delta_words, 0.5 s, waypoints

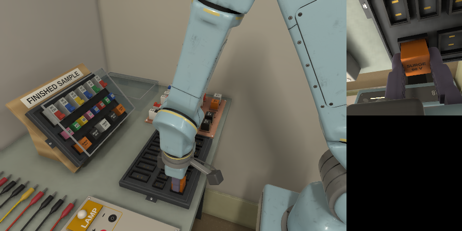R 15 455 362, 1 100 -1, 35 0 94, 27. Base. Camera 1351, 1 57 82, 100 -1 0

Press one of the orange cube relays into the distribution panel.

R up 3 open 15
